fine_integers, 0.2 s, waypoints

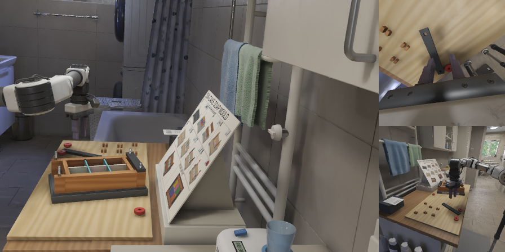R 581 113 103, 1 0 -100, -51 -86 0, 34. Camera 760 -1424 552, 14 96 -25, 99 -13 7
58086,11333,10334,-30281,8311,-105,3359

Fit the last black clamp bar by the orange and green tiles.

58287,14409,5956,-30390,7804,-52,4000
